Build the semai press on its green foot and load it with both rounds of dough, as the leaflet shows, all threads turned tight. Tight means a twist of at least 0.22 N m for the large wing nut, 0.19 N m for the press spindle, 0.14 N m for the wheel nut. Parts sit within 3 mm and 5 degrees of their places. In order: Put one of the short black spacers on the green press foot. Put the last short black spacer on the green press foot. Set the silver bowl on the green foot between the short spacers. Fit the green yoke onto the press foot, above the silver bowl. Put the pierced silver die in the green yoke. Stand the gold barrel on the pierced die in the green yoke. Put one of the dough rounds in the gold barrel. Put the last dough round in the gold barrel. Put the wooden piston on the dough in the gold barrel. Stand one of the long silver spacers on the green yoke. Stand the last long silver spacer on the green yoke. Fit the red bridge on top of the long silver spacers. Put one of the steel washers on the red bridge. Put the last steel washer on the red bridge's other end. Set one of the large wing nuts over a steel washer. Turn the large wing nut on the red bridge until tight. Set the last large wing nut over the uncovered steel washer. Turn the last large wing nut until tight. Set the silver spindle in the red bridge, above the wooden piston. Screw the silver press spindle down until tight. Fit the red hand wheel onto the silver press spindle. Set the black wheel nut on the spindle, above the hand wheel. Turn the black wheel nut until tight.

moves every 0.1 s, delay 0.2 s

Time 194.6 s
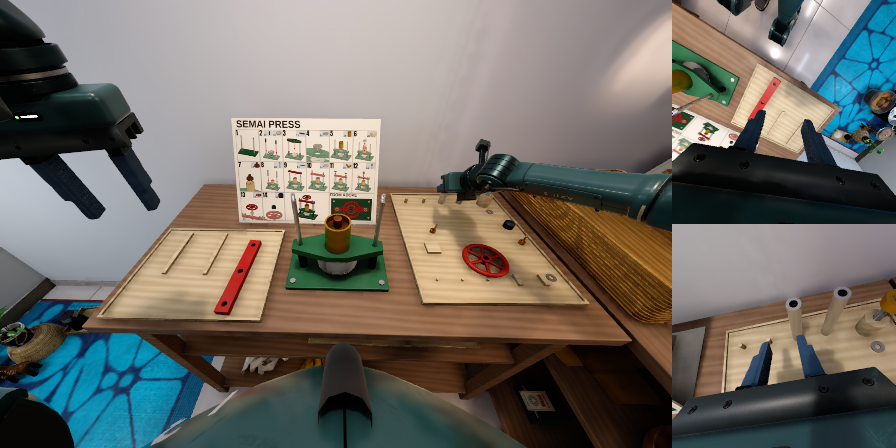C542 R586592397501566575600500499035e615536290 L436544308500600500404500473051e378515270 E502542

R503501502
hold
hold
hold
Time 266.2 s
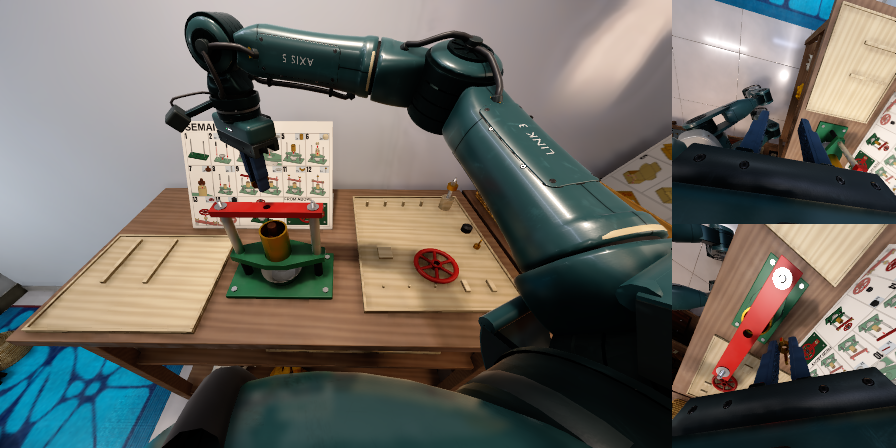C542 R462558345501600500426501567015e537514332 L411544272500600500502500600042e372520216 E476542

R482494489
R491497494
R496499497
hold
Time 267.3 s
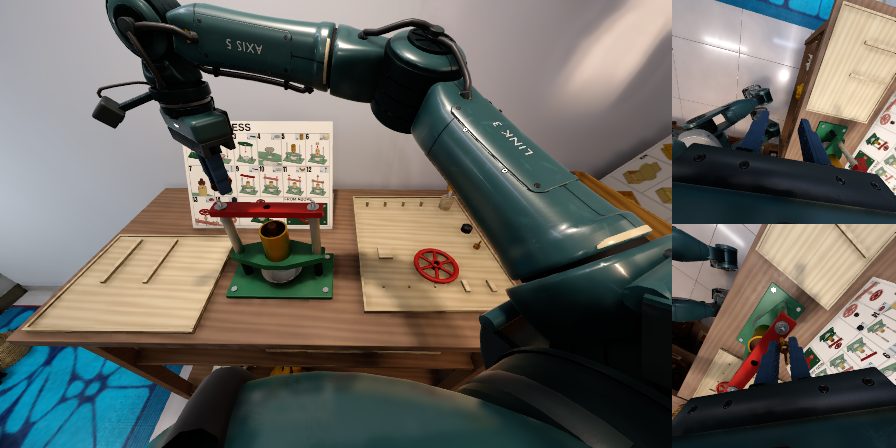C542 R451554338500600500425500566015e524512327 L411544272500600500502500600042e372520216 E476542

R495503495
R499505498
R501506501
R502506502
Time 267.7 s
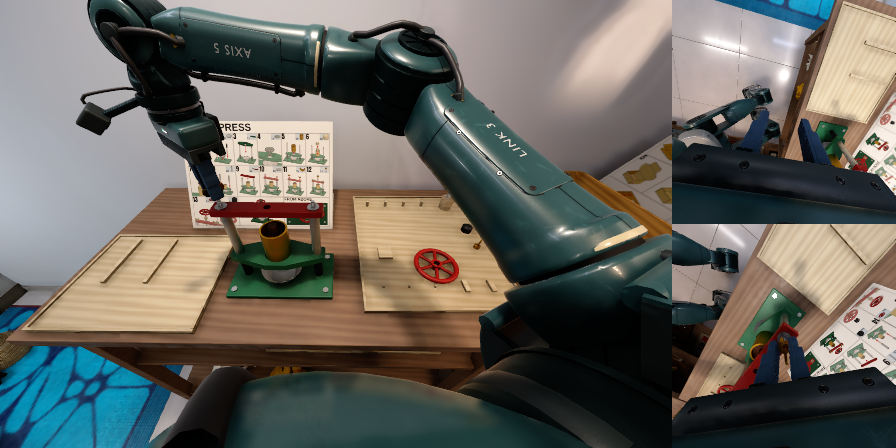C542 R448555334500600500425500566015e522512326 L411544272500600500502500600042e372520216 E476542

R501507501
R500508500
R500508500
hold
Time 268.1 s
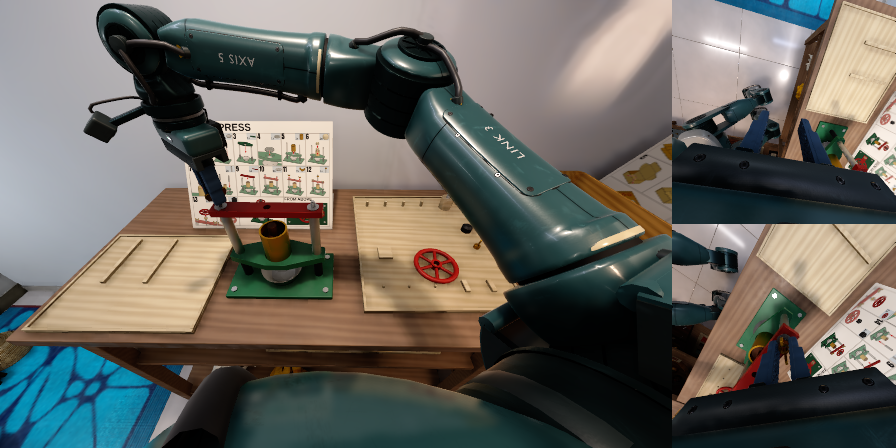C542 R449558335500600500425500566015e522514327 L411544272500600500502500600042e372520216 E476542

hold
R500502501501524500500
R500502501501548500500
R500502502501558500500
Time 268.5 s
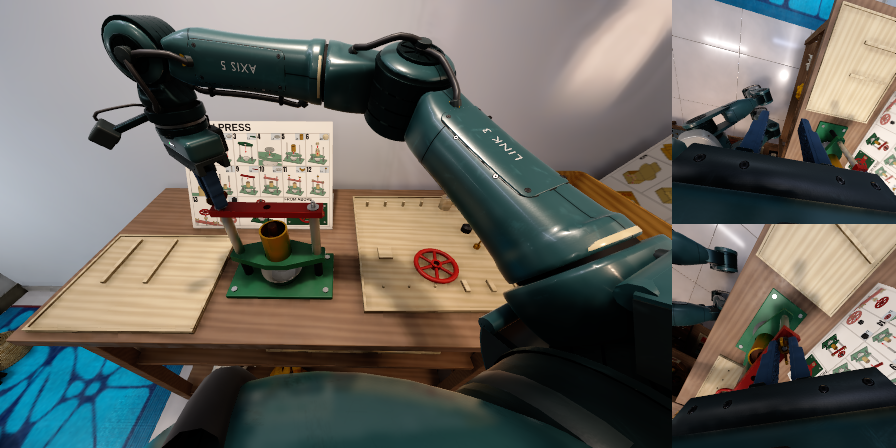C542 R449560335500600500425500566015e523515327 L411544272500600500502500600042e372520216 E476542

R500502502501555500529
R500502501501535500500
R500502501501514500500
hold
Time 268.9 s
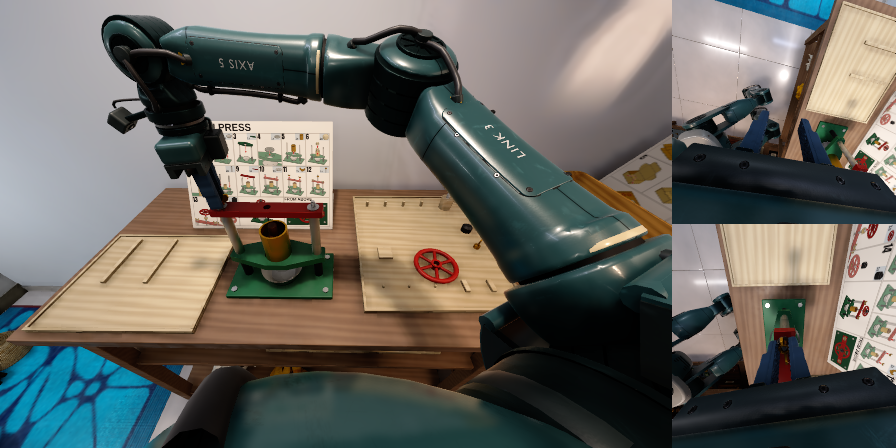C542 R448560335500600499490501599015e522513327 L411544272500600500502500600042e372520216 E476542

hold
hold
R501499500
R501496500
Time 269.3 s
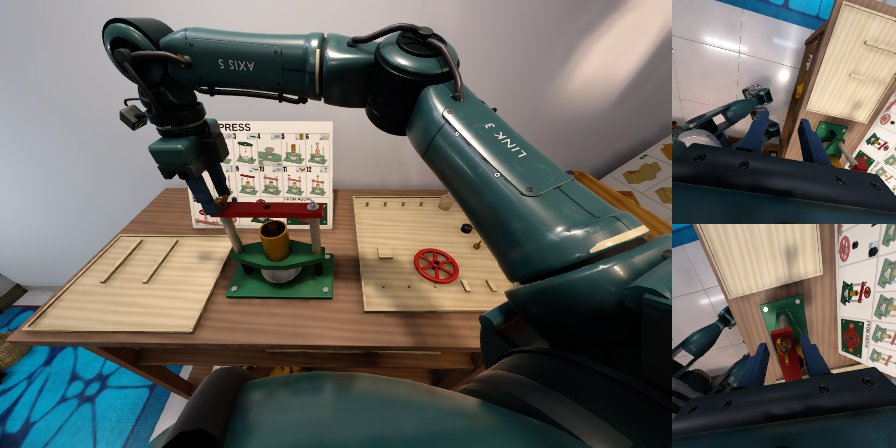C542 R448560335500600500502500600044e522512326 L411544272500600500502500600042e372520216 E476542

R501492499
R501492500
R498494502500498500500
R487497508500492500500
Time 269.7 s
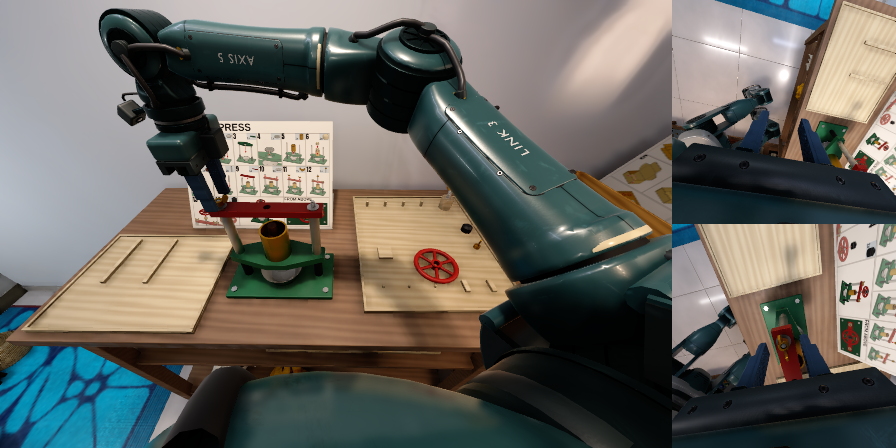C542 R449558335500600500502500600044e523512326 L411544272500600500502500600042e372520216 E476542

R478499514500484500500
R482500520499480500500
R494500524500480500500
R507500523500480500500
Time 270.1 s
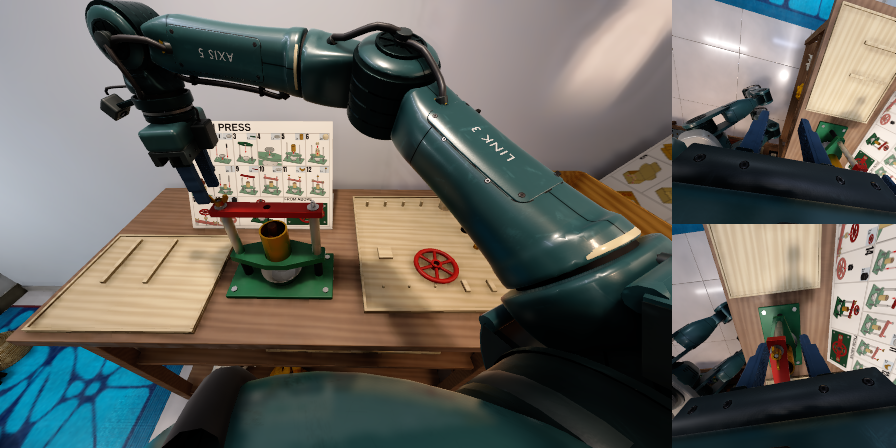C542 R443557339500600500486500599044e517513324 L411544272500600500502500600042e372520216 E476542

R517501515500480500500
R522501500500480500500
R520500486500480500500
R509500475500480500500e517494506
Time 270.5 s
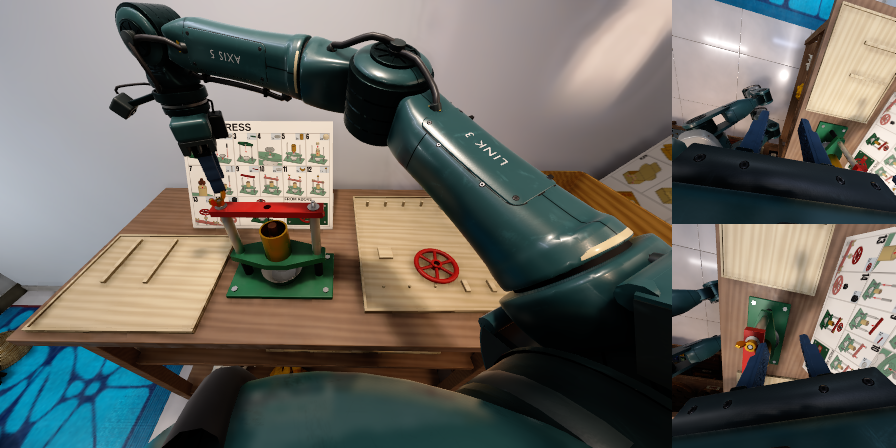C542 R446557346500600499460501592044e516515324 L411544272500600500502500600042e372520216 E476542

R498500471500480500500e503494500
R484500474500480500500
R473500482499480499500
R470500495499480499500
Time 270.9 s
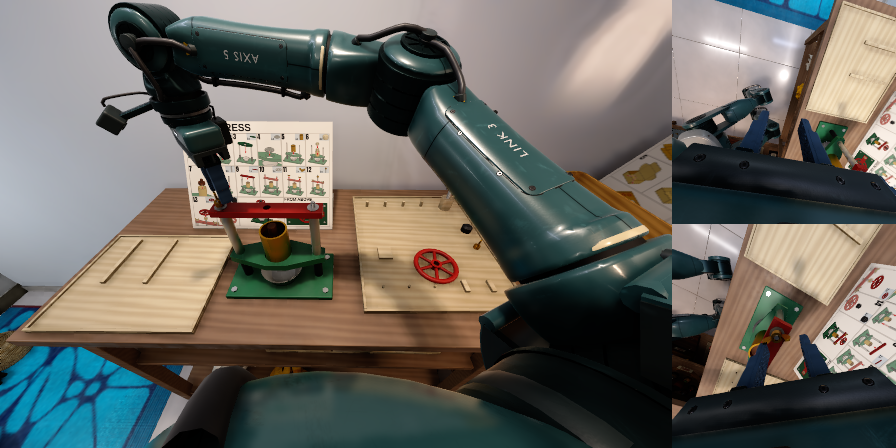C542 R449557337500600501432499574043e523513327 L411544272500600500502500600042e372520216 E476542

R474500509500480500500
R486500519500480501500
R499501523500480500500
R513501518500480500500
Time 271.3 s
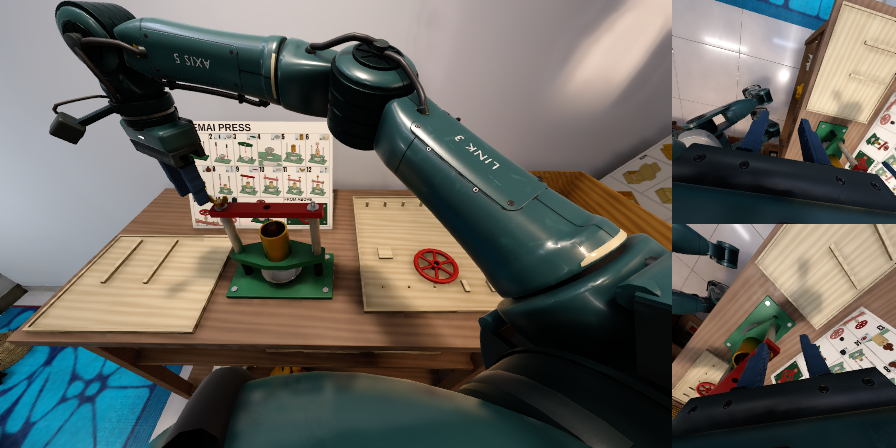C542 R438557336500600500413500550044e511515321 L411544272500600500502500600042e372520216 E476542

R522501509500480500500
R525500494500480500500
R521500481500480500500
R511500472500480500500
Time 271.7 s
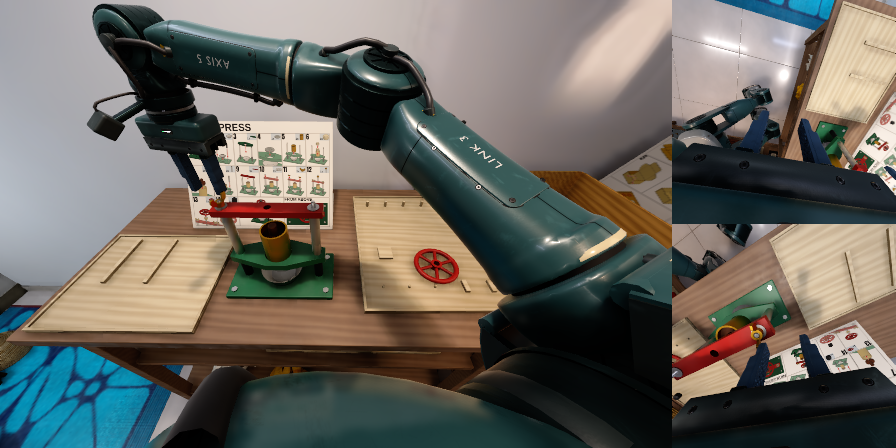C542 R442558342500600500403500526043e514516323 L411544272500600500502500600042e372520216 E476542

R498500469499480499500
R484500474499480499500
R476500484499480500500
R475500499500481500500
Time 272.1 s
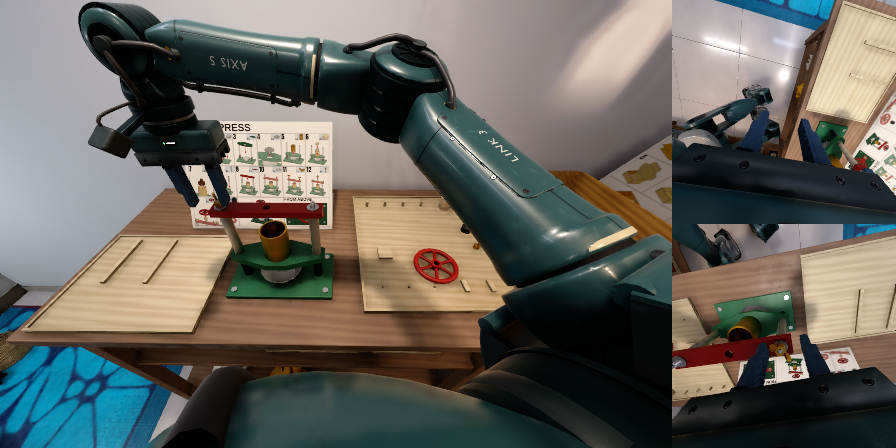C542 R447558332500600500400500496044e521515327 L411544272500600500502500600042e372520216 E476542

R479500511500481500500
R493501520500480500500
R506501522500480500500
R520500516500480500500
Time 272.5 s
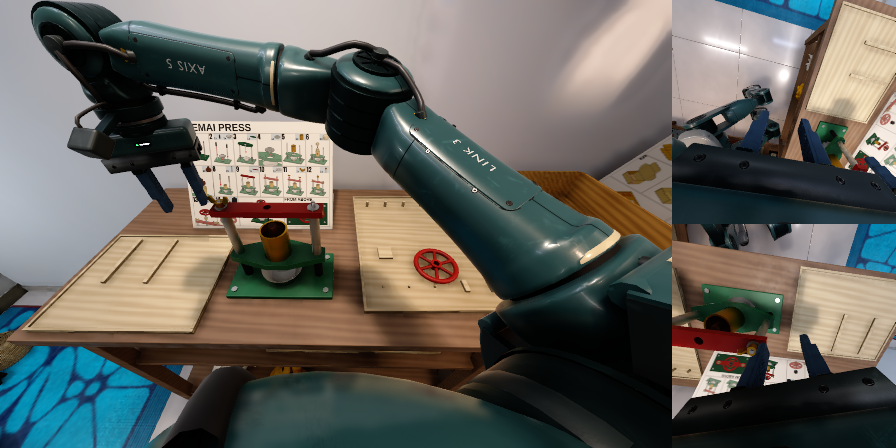C542 R437558331500600500407500463044e511516321 L411544272500600500502500600042e372520216 E476542

R528500506500480500500
R529501493500480500500
R523501480500480500500
R511500471500480499500
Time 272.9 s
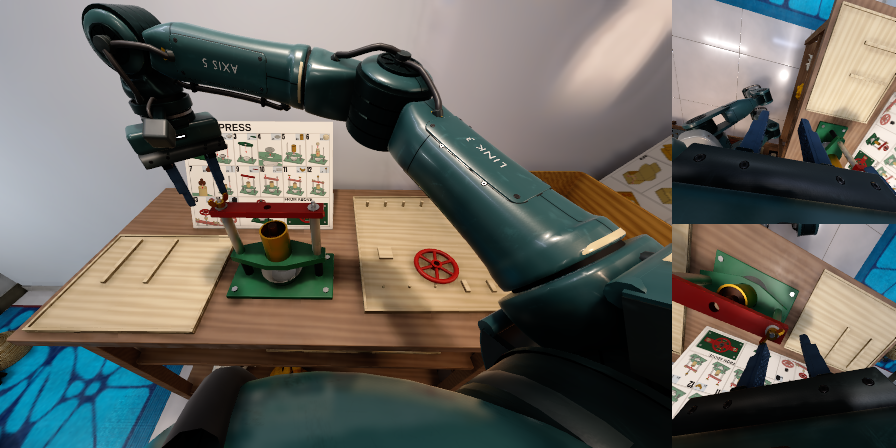C542 R446558336500600500422500437043e517517325 L411544272500600500502500600042e372520216 E476542

R498500471499480499500
R485500478499480499500
R478500489499480500500
R479500504499480500500
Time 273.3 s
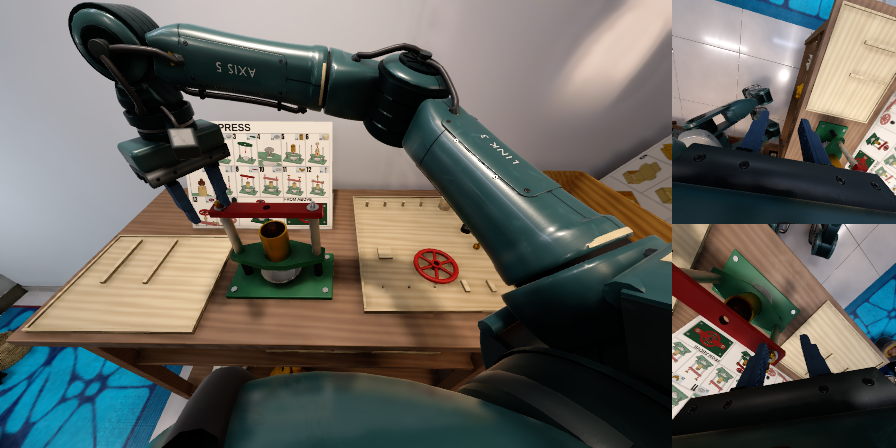C542 R449558325500600500445500417044e523517328 L411544272500600500502500600042e372520216 E476542

R484499515500482500500
R491495513500489500500
R498491507
R508492508
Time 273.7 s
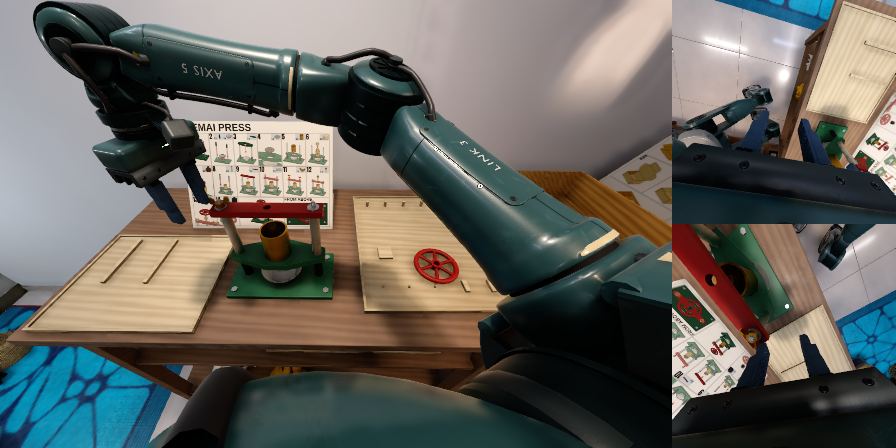C542 R441558327500600500469500405043e515518324 L411544272500600500502500600042e372520216 E476542

R516497513
R519503516
R518508515
R511512509500499500500
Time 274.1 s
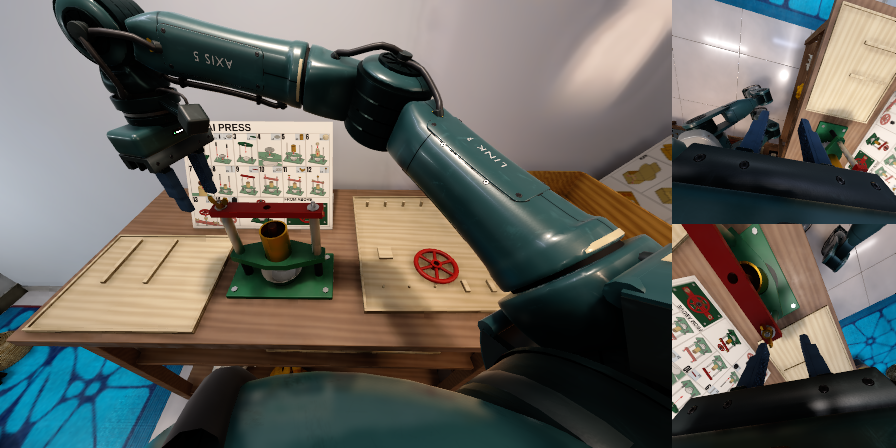C542 R445555332500600500470500405044e517517325 L411544272500600500502500600042e372520216 E476542

R504514503500499500460
R500510500500500500460
R500504500500501500460
R500500500
